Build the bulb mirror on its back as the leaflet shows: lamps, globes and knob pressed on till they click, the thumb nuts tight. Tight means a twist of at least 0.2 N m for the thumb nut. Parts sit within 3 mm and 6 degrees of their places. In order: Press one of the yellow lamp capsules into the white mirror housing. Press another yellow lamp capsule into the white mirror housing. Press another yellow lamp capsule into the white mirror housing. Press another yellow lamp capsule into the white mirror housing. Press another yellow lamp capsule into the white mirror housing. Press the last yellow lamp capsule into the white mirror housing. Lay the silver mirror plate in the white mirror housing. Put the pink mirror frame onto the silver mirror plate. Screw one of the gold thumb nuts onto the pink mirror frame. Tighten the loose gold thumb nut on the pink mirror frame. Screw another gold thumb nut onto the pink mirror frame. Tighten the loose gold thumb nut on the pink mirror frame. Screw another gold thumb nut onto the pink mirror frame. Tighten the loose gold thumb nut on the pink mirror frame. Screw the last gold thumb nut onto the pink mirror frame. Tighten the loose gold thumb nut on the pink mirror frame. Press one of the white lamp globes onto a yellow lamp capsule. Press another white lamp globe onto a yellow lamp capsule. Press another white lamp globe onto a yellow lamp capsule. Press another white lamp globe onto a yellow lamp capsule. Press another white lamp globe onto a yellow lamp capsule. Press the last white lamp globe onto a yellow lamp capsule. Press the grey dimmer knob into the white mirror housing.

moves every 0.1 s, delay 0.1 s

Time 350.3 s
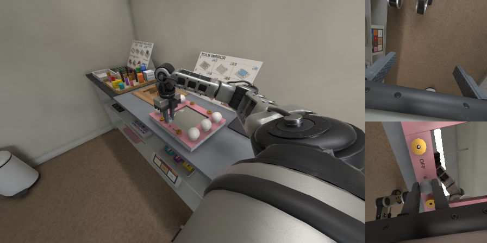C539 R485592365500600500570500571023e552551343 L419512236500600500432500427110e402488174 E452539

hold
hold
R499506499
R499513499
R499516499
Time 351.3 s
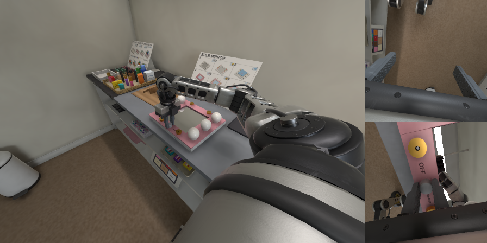C539 R484599365500600501570500571023e552553342 L419512236500600500432500427110e402488174 E452539

R500506500
R500502500
R500499500
R500497500
hold
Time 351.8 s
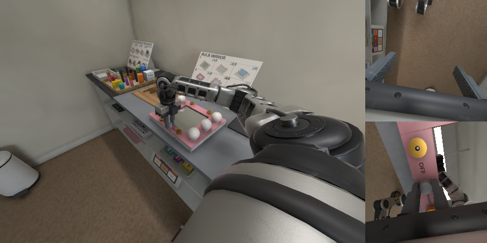C539 R485599364500600500570500571023e553553342 L419512236500600500432500427110e402488174 E452539

hold
hold
R499498500500500500512
hold
R500500499
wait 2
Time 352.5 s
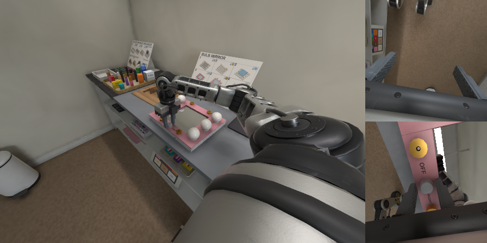C539 R484598364500600500570500571035e552553342 L419512236500600500432500427110e402488174 E452539

hold
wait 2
R500491500
R500480500
R501467500
R504459498500500500505
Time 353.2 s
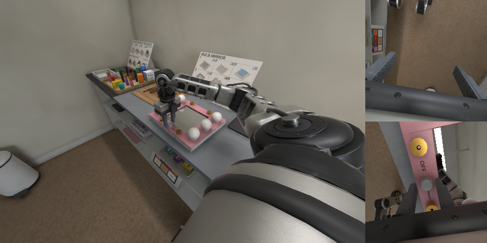C539 R485593364500600500570500571035e552550343 L419512236500600500432500427110e402488174 E452539

R511457491e508477503
R520462484500500500506
R531475477
R538488471499500500508
R541496468
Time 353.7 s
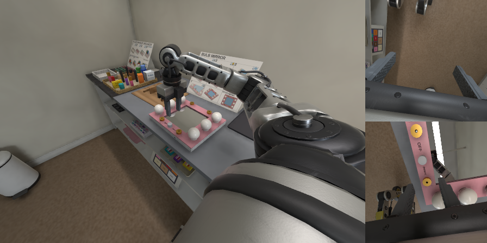C539 R495575357500600501570500571054e565541340 L419512236500600500432500427110e402488174 E452539

R542499467499500500507
R543501466
R543501467500500500506
R541501467
R538501469499500499503e537469456
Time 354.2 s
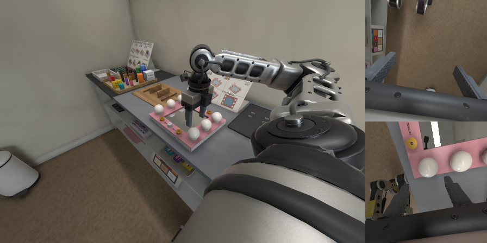C539 R517574339499600501570500571067e590525322 L419512236500600500432500427110e402488174 E452539

R530500476e526479463
R520500485499500500500e518487472
R510500493
hold
hold
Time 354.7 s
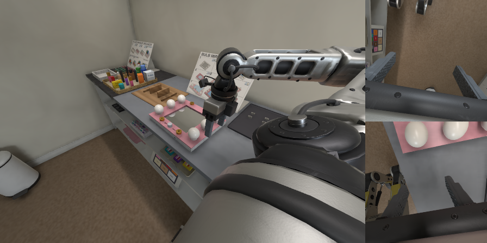C539 R528574330500600500570500571070e598518310 L419512236500600500432500427110e402488174 E452539

hold
hold
hold
hold
hold
